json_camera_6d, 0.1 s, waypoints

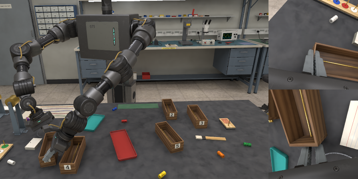R -425 241 1060, 47 83 29, -87 50 -3, 11. L -376 292 868, -64 76 14, -23 -36 90, 3. Base. Camera 635, -2 -93 -37
{"right": {"position": [-0.425, 0.241, 1.060], "rotation": [0.168, 0.241, -0.956, -0.867, 0.498, -0.027], "gripper": 0.011}, "left": {"position": [-0.376, 0.292, 0.868], "rotation": [-0.733, -0.545, -0.406, -0.232, -0.361, 0.903], "gripper": 0.003}, "base": [0.000, 0.000, 0.000]}

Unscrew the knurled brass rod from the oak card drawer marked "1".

{"right": {"position": [-0.422, 0.240, 1.060], "rotation": [0.202, 0.229, -0.952, -0.950, 0.283, -0.134], "gripper": 0.000}, "left": {"position": [-0.375, 0.292, 0.869], "rotation": [-0.732, -0.549, -0.403, -0.231, -0.357, 0.905], "gripper": 0.000}, "base": [0.000, 0.000, 0.000]}
